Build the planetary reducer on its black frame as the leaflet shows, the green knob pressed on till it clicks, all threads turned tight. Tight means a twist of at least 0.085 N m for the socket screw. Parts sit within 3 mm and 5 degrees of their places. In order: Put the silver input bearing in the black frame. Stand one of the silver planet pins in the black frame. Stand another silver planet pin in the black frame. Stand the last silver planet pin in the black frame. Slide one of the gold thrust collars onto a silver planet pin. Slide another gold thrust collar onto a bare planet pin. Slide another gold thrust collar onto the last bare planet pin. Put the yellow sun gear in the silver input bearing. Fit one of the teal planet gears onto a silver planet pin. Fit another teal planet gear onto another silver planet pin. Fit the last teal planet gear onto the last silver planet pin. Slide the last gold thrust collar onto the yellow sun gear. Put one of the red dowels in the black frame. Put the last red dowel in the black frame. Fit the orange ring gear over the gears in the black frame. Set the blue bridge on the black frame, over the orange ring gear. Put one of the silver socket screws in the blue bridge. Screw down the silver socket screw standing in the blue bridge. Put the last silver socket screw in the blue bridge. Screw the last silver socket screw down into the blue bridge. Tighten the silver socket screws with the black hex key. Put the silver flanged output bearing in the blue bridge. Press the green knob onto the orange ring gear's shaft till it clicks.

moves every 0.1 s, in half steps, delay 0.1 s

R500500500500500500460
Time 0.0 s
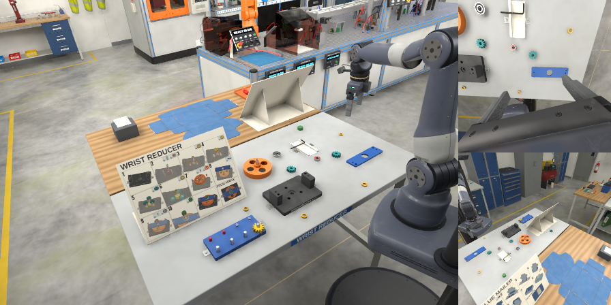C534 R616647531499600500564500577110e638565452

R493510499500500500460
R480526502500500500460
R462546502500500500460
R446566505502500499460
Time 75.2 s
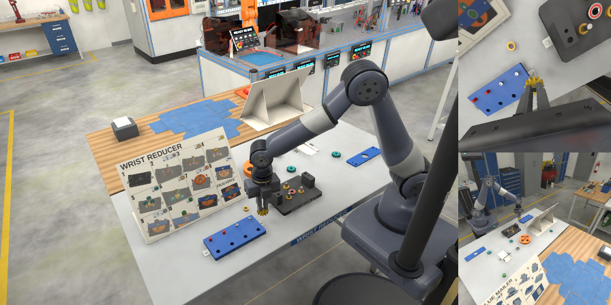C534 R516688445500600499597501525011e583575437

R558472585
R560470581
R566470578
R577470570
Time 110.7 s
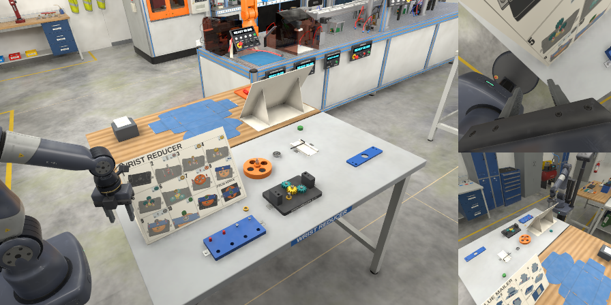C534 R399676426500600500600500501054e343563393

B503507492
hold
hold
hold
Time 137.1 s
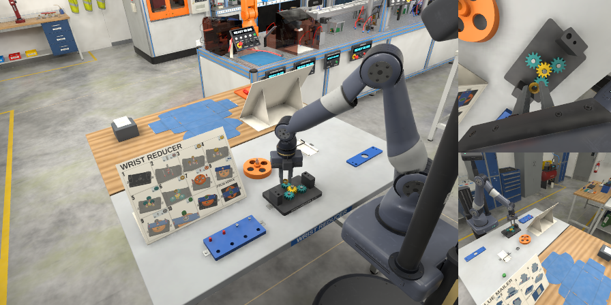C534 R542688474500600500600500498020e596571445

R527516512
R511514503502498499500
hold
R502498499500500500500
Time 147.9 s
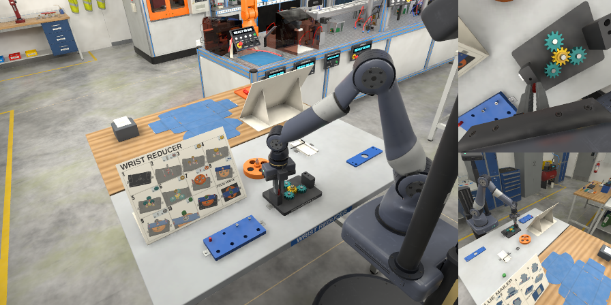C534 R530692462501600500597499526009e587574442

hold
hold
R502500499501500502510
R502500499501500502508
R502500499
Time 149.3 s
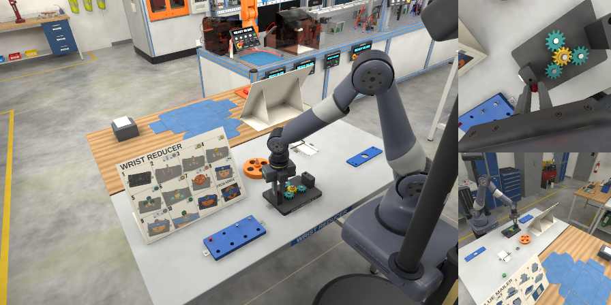C534 R530692462500600500597500526017e588574442

R460460476
R430478459
R415500449
R408514445498502501507
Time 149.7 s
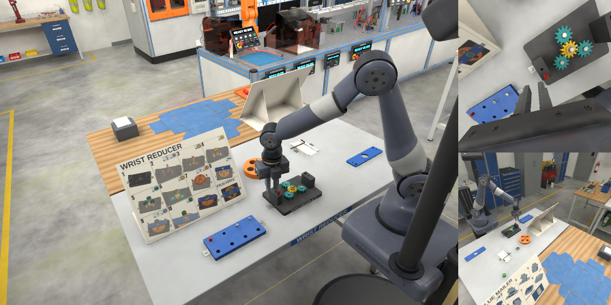C534 R518685455500600501597500526017e582576438

R408520445
R409520447
R409520447
R409520447
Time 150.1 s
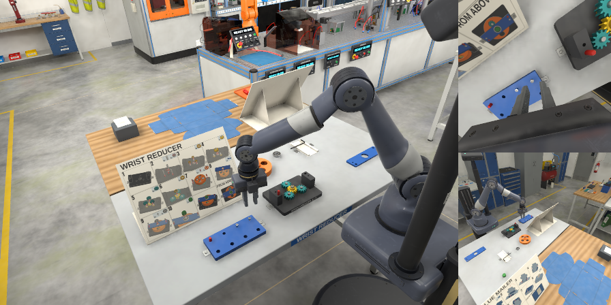C534 R498689443500600500597500525024e567587434

R408520445
R411520446
R412518448501502502500
R422516454
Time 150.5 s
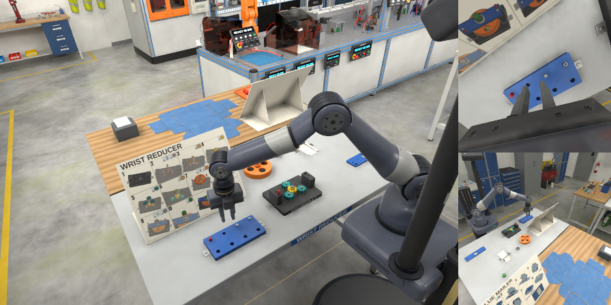C534 R478694431501600500597500525024e553602429

R441514464
R462508477
R481502490
R496500497
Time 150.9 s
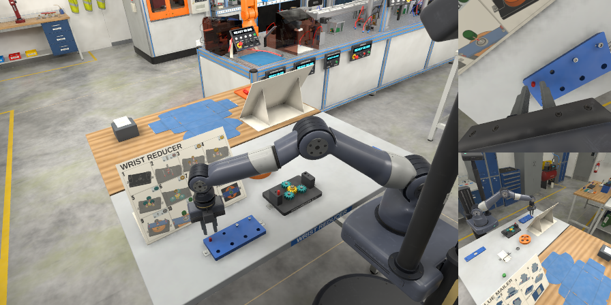C534 R466697423500600500597500524024e547613426

hold
hold
hold
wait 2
R505518497
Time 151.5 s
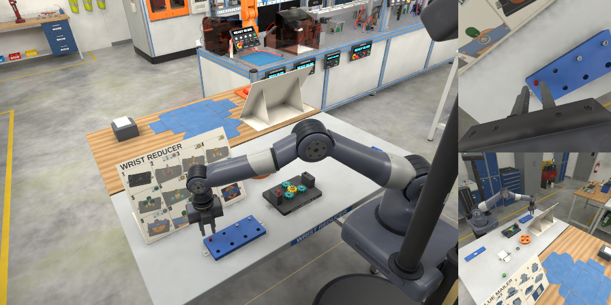C534 R466697423500600500597500524024e547612426

R508536493
R506538494
R504530498
R503518501
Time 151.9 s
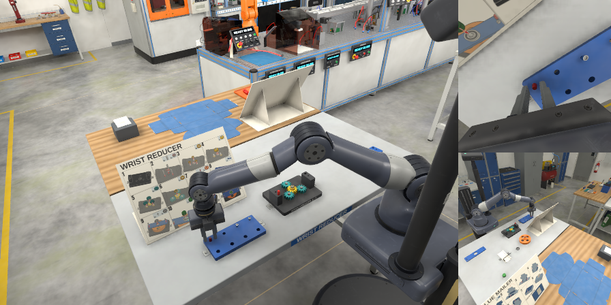C534 R466704422500600500597500524024e546615425

hold
hold
R502498499500500500476
hold
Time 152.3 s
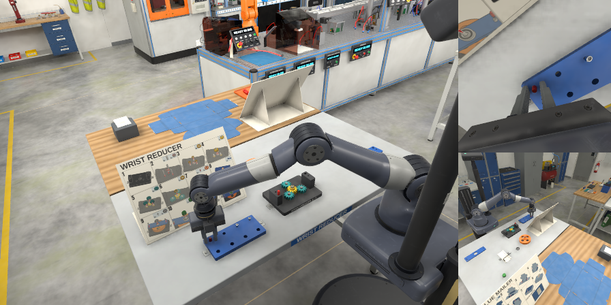C534 R466705422500600500597500524019e545615425

hold
hold
hold
hold
R503472501
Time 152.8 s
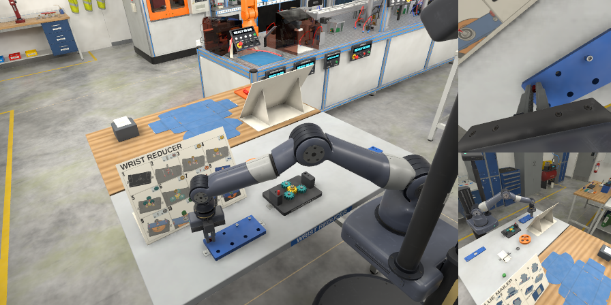C534 R466705422500600500597500524009e545615425

R504444503
R514422508
R529414520
R555438538
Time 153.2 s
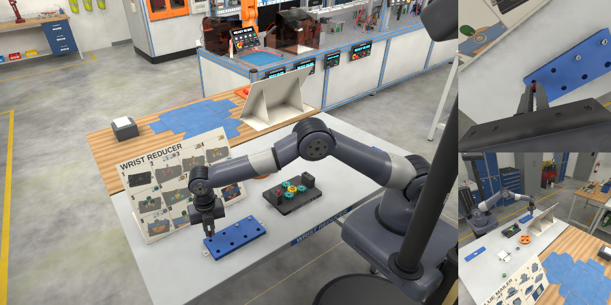C534 R468693424500600500597500524009e550606426

R580470554
R591488562
R593492565
R592494564499498498500
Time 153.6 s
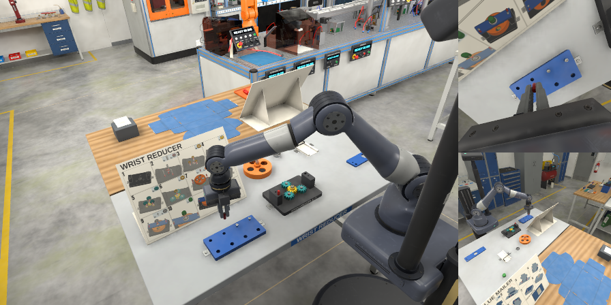C534 R485686436499600500597501524009e563590432

R591496562
R592496564
R592496564
R594494563
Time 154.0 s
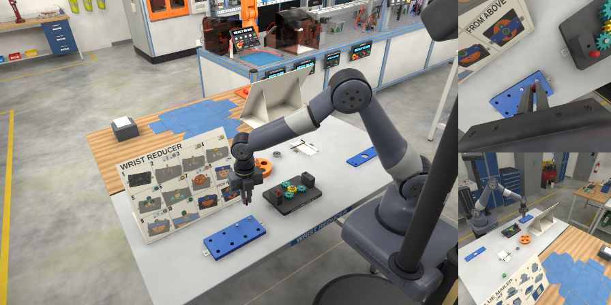C534 R504686450500600499597500525009e576580438

R593494561
R591496562
R591496562
R594496563
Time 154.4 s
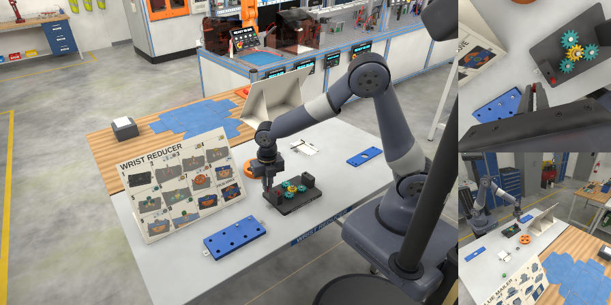C534 R524685464500600500597500525009e589573443

R593496561
R593496561
R592494559
R588494557
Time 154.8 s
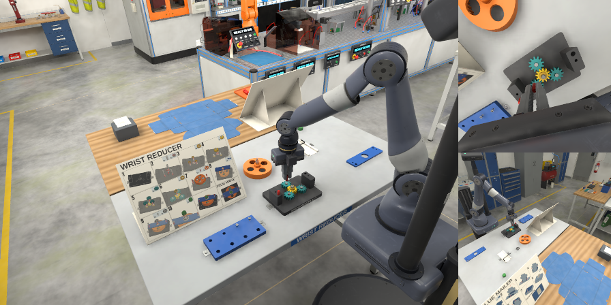C534 R544685478499600500597501525009e600569446

R583496552
R562498539
R542498527499498498500
R519498514
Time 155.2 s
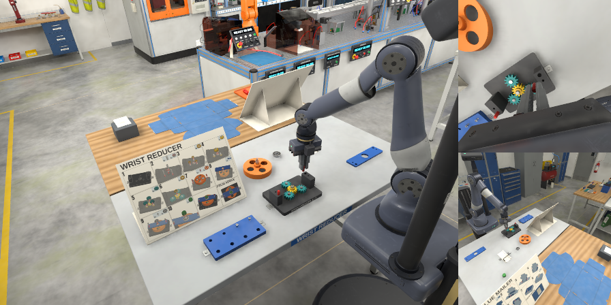C534 R560684488499600500597501525009e606568447

hold
hold
hold
R502498499
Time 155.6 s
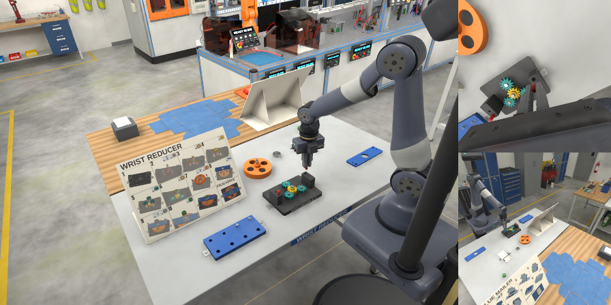C534 R561684490500600499597500526009e606568448

hold
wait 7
R501516502
R499530503
R499530503
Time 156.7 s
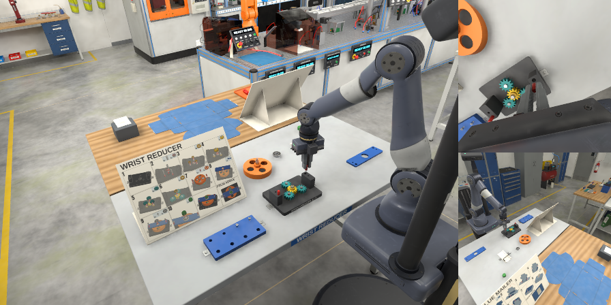C534 R561687490500600499597500526009e605569450

R500522500503500501500
R502518499
R502516499
R502512499
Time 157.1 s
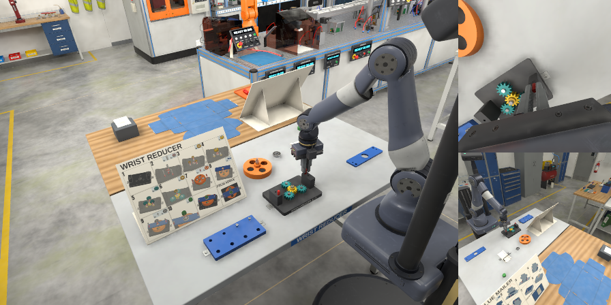C534 R561692490500600501597500526009e602570451

hold
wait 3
R501500497
hold
hold
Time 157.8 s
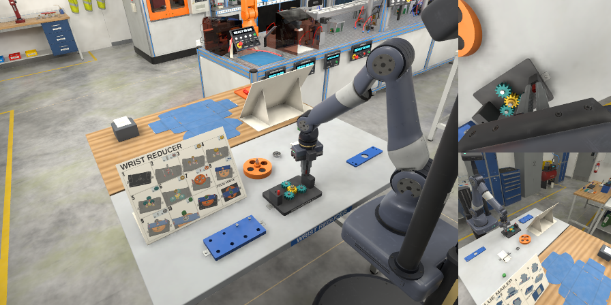C534 R561692490500600501597500526009e602570452

R501500497498500501510
R501500497498500501508
hold
R502500499
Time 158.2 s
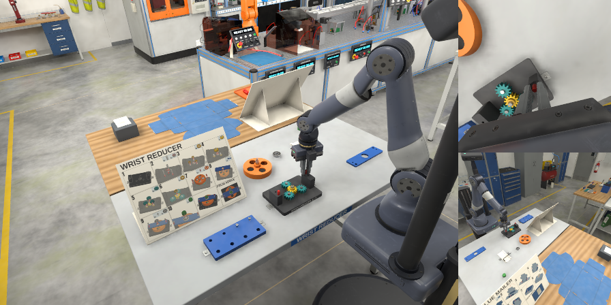C534 R561692490500600500597500526017e602570452

hold
hold
R499480503
R491462509
R466468530
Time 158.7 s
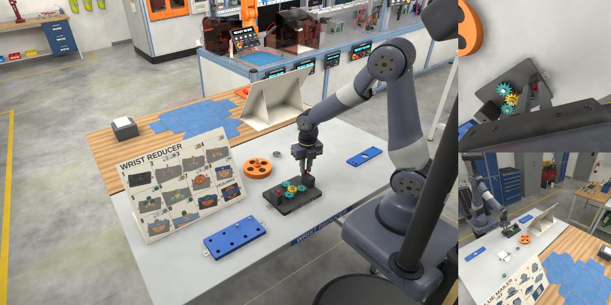C534 R560688491500600500597500526017e603569450

R440488549
R425498559
R423500563500502500527
R423500560
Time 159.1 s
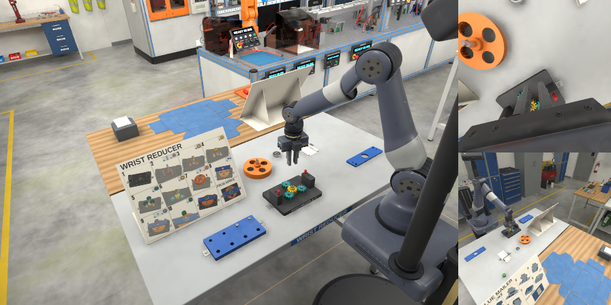C534 R542687504500600500597500525022e594576459

R422500557
R419498556
R421500552
R426500548
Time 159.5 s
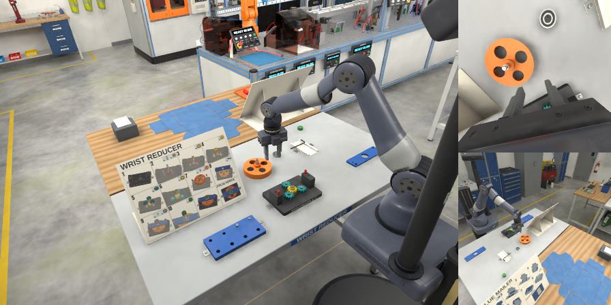C534 R526687515500600499597500525044e582586467

R433500541
R454508528501502502500
R475516513
R493510504
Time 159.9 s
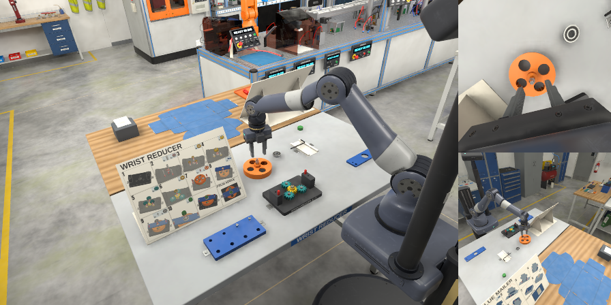C534 R515689521500600499597500524044e575595472

hold
R503498501
hold
hold
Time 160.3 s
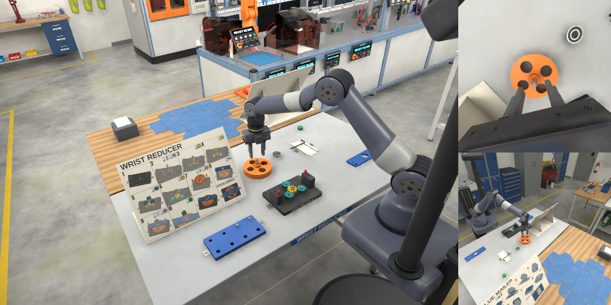C534 R515690521500600500597500524044e574596472

R504498498
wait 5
R504496498
hold
hold
hold
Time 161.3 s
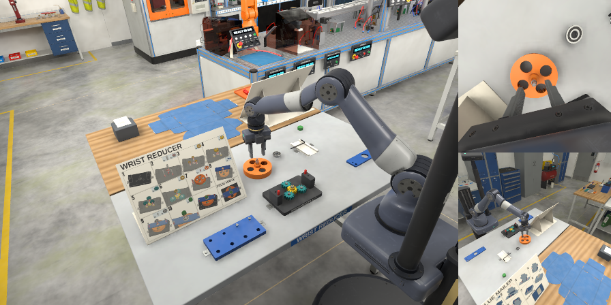C534 R515689521500600500597500524044e575595472

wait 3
R501512497
R500524496
R500530496
R502528499
R504530498
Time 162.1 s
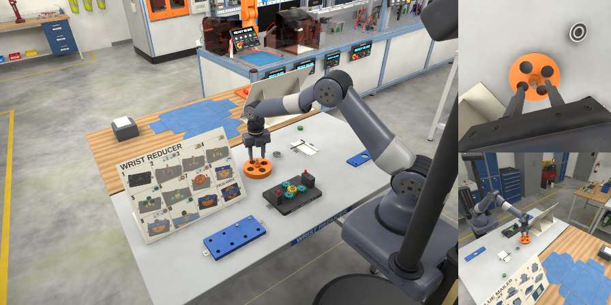C534 R515696521500600500597500524044e573598473

R504530498
R502526499
R502520499
R502510499
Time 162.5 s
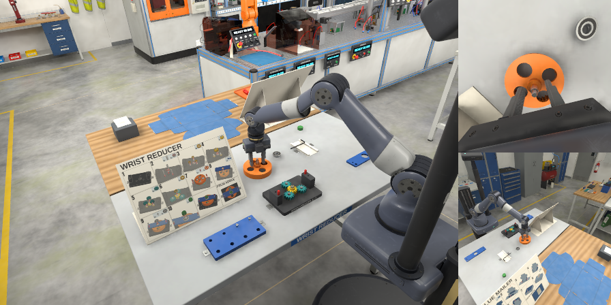C534 R515701521500600500597500524044e571600474

hold
hold
R504498498500500500460
R504498500500500500460
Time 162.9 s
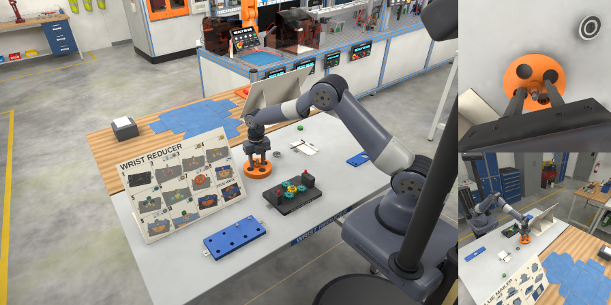C534 R515702521500600500597500524040e571600475

R503498501500500500460
hold
hold
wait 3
R502474499
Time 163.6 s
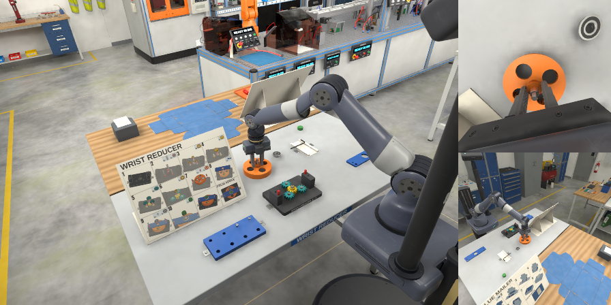C534 R515702521500600500597500524029e571600475

R502448495
R504426482
R510420465
R528444439
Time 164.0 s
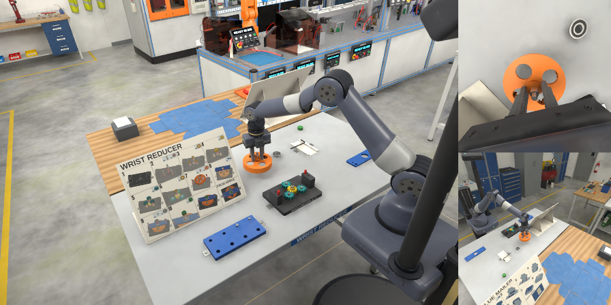C534 R515689517500600500597500524029e575593470

R548476417
R559490408
R564490413
R568490415
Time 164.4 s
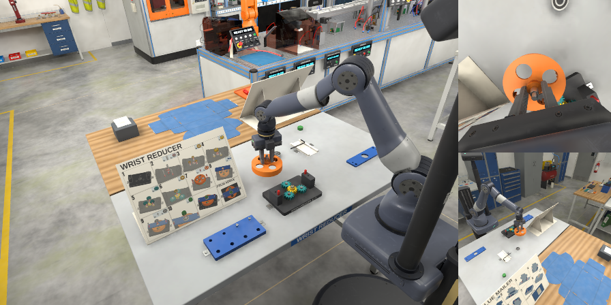C534 R527685498500600500597500524029e585580458

R568490415
R566490421
R561490428
R546492443
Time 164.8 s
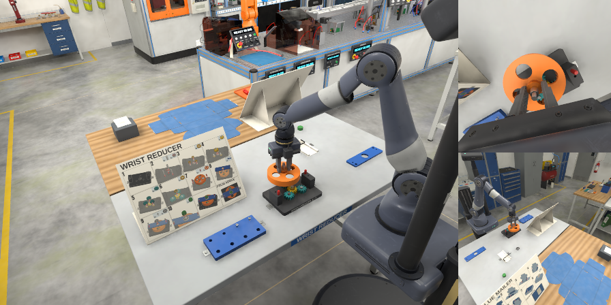C534 R541684481500600500597500524029e597571447

R530496463
R515498482
hold
hold
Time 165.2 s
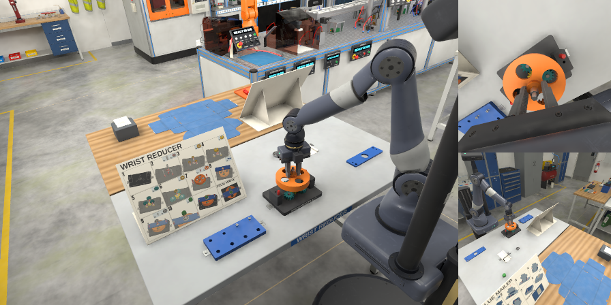C534 R545683476500600500597500524029e600569444

hold
hold
hold
R501498502
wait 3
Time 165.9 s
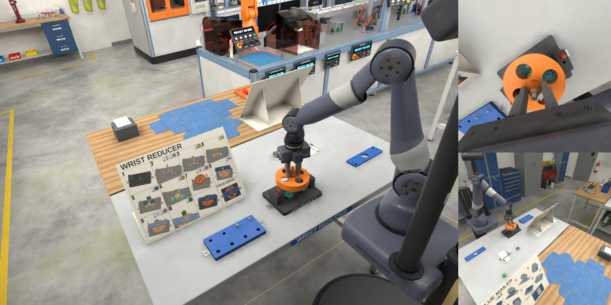C534 R545683476500600500597500524029e600569444

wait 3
R502514499
R504532498
R503540496
R503538496
R504526498
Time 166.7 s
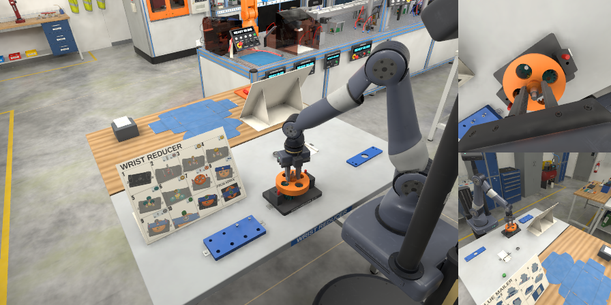C534 R545690476500600500597500524029e595571447

R503516501
R503512501
R502512499
R502512499
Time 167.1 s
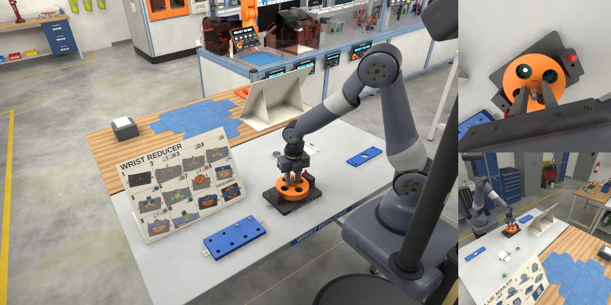C534 R545695476500600500597500524029e593572448

R502510499
hold
R503502501
hold
